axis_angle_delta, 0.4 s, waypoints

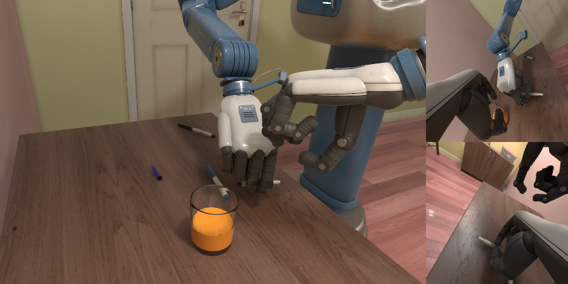R 620 346 19, -5 1 -100, 32 95 -1, 0, tips 25 51 154, 26 77 157, 10 64 89, -15 61 79, -31 60 72. L 650 454 157, 24 -19 -95, -41 87 -28, 15, tips 24 -41 155, 24 -93 156, 9 -62 105, -14 -57 94, -30 -56 84. Camera 983 772 394, -46 -77 -44, -87 49 6

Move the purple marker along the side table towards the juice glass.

right position: -0.5 1.9 -2.0; rotation: 0.16 0.03 0.99 5.4; thumb: 0.1 0.5 -0.2; index: 0.1 -0.5 -0.2; middle: 0.0 0.0 0.0; ring: 0.0 0.1 0.0; little: 0.1 0.0 0.0
left position: 0.0 0.0 0.0; rotation: -0.98 -0.19 -0.12 0.1; gripper: 1.5; thumb: 0.0 0.0 0.0; index: 0.0 0.0 0.0; middle: 0.0 -0.1 0.0; little: 0.0 0.0 0.0
